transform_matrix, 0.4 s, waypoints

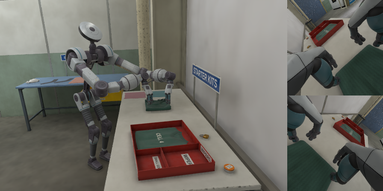R 706 114 893, -9 6 -99, 78 -62 -11, 36, tips 21 30 153, 30 86 154, 6 86 154. L 850 229 892, -4 9 -99, -46 88 10, 36, tips 21 -30 153, 30 -87 155, 6 -86 154. Base. Camera 1812 -1411 1539, -58 76 -29, 80 60 -4
right matrix: 0.620 0.780 -0.085 0.706 0.785 -0.617 0.064 0.114 -0.003 -0.106 -0.994 0.893; gripper: 0.036; thumb: 0.021 0.030 0.153; index: 0.030 0.086 0.154; middle: 0.006 0.086 0.154
left matrix: -0.884 -0.465 -0.045 0.850 -0.467 0.880 0.091 0.229 -0.003 0.101 -0.995 0.892; gripper: 0.036; thumb: 0.021 -0.030 0.153; index: 0.030 -0.087 0.155; middle: 0.006 -0.086 0.154
base: 0.000 0.000 0.000

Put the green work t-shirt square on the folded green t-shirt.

right matrix: 0.633 0.769 -0.084 0.710 0.774 -0.630 0.065 0.109 -0.003 -0.106 -0.994 0.881; gripper: 0.040; thumb: 0.021 0.028 0.153; index: 0.030 0.088 0.154; middle: 0.006 0.089 0.154
left matrix: -0.880 -0.472 -0.045 0.854 -0.474 0.876 0.091 0.224 -0.003 0.101 -0.995 0.880; gripper: 0.040; thumb: 0.021 -0.028 0.153; index: 0.030 -0.089 0.155; middle: 0.006 -0.088 0.154
